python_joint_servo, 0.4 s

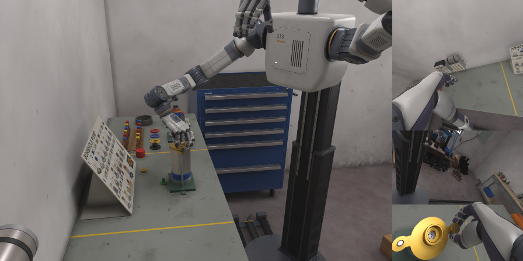R joints 36 40 -42 83 89 -87 -85, 489 -216 1009, 0 1 -100, -34 94 0, 23, tips 16 28 125, 24 66 126, 7 66 126, -10 40 66, -21 39 59. L joints 117 45 -76 101 85 -98 55, 532 192 1496, 0 0 -100, -100 0 0, 96, tips 15 12 123, 21 -106 124, 4 -106 125, -13 -107 122, -28 -104 102. Torso joints 914. Base. Camera 1175 795 1589, -56 -74 -39, -80 61 -1
right.servo_j([0.636, 0.705, -0.731, 1.455, 1.550, -1.526, -1.485])
right.gripper.move(0.023)
right.move_thumb(0.016, 0.028, 0.125)
right.move_index(0.024, 0.066, 0.126)
right.move_middle(0.007, 0.066, 0.126)
right.move_ring(-0.010, 0.040, 0.066)
right.move_little(-0.021, 0.039, 0.059)
left.servo_j([2.046, 0.788, -1.323, 1.762, 1.476, -1.717, 0.954])
left.gripper.move(0.096)
left.move_thumb(0.015, 0.012, 0.123)
left.move_index(0.021, -0.106, 0.124)
left.move_middle(0.004, -0.106, 0.125)
left.move_ring(-0.013, -0.107, 0.122)
left.move_little(-0.028, -0.104, 0.102)
torso.move(0.914)
base.move(0.000, 0.000, 0.000)

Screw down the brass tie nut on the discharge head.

right.servo_j([0.516, 0.774, -0.655, 1.599, 1.479, -1.317, -1.151])
right.gripper.move(0.007)
right.move_thumb(0.016, 0.036, 0.123)
right.move_index(0.023, 0.063, 0.125)
right.move_middle(0.007, 0.061, 0.124)
right.move_ring(-0.010, 0.040, 0.063)
right.move_little(-0.020, 0.039, 0.056)
left.servo_j([2.047, 0.789, -1.323, 1.764, 1.477, -1.718, 0.955])
